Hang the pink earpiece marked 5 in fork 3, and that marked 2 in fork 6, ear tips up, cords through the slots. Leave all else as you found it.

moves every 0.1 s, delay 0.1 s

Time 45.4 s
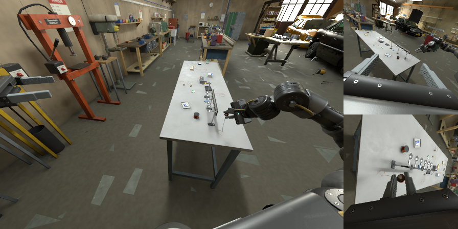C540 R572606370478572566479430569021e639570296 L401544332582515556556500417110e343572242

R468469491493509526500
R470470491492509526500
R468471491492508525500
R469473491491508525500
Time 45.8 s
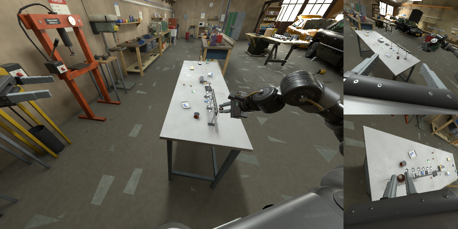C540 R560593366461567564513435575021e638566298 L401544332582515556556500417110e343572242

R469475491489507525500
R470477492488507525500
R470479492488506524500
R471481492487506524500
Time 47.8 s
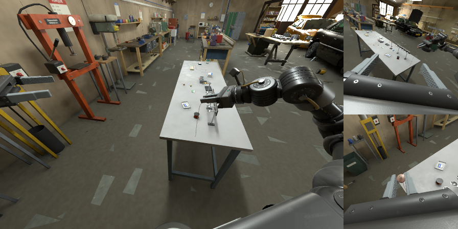C540 R532575359429546552559499581021e633570304 L401544332582515556556500417110e343572242

hold
B501500501
B505500506
B513500514
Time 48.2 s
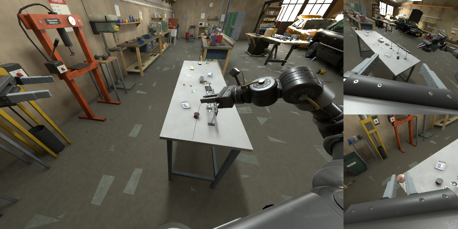C540 R532575359429546552559499581021e633570304 L401544332582515556556501417110e343572242

R499500501499500500500 B522500523
L497502503 B531501531
R497501504 B539501539
B546502546
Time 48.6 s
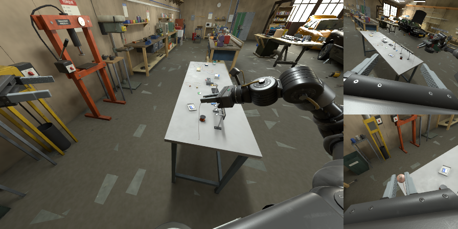C540 R532574359429546552559500581021e632570305 L401544332582515556556501417110e343572242

B552502552
L498500500 B558503559
R498501501 B562504562
B568504568
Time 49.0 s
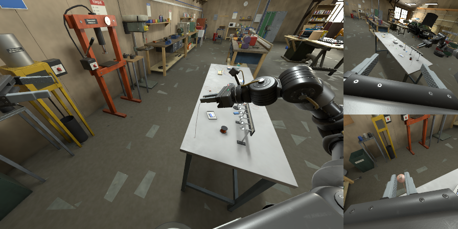C540 R532574359429547552559500581021e632570305 L401544332582515556556501417110e343572242

B570504568
B572505571
B573505574
R498499499 B573505572
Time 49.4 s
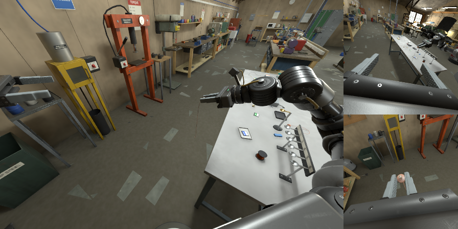C540 R532575359429547552559500581021e632570304 L400544332582515556556500417110e343572241

B572505571
B571505571
B566505565
B562504560
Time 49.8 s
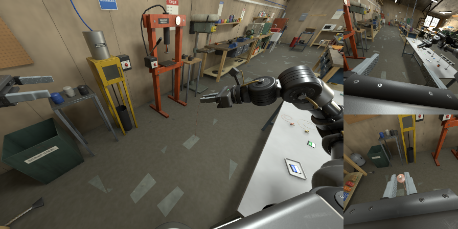C540 R532575359429547552559500581021e632570305 L400544332582515556556500417110e343572241

B558504556
B552503550
R501500499 B545503544
L501499498 B538502536
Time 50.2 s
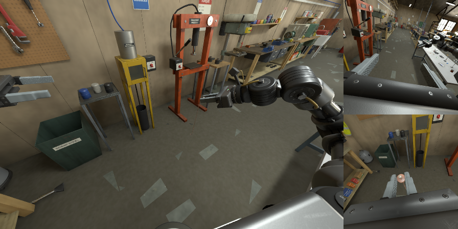C540 R532575359429547552559500581021e633570304 L400544332582515556556500417110e343572241

B529502528
R502498497 B521501519
L503498497 B512501512
R503498497 B506501504
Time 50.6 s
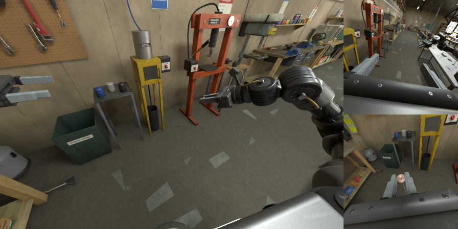C540 R532575359429547552559500581021e633570304 L401544332582515556556500417110e343572241

L503499499 B506501497
L501499499 B512501488
B521501478
L499502505 B530500467
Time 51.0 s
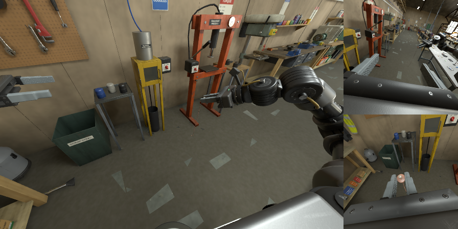C540 R532574359429547552559500581021e633570306 L401543332582515556556501417110e343572243

R500503505 B538499455
R502502503 L502501504 B545498446
B551497440
B558496434
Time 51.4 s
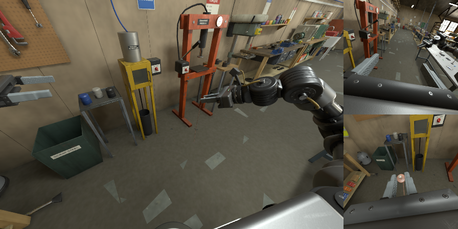C540 R533575359429547552559500581021e634570304 L401544332582515556556500417110e344572242

R501500501 L501500502 B563496429
B567495427
B570494423
R502501501 B573494422
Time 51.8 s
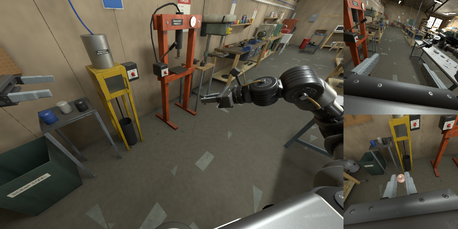C540 R533574359429547552559500581021e634570304 L401544332582514556556501417110e344572243

L503499500 B574494422
B574494423
B574493423
B572494426
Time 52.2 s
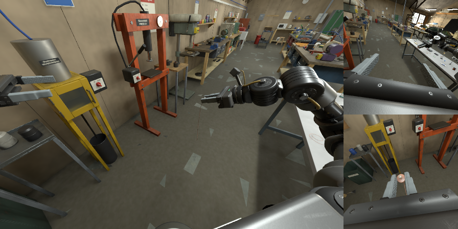C540 R533575359429547552559500581021e634570304 L401544332582515556556500417110e344572242

B568494432
B566495435
B560495441
L501499498 B554496447
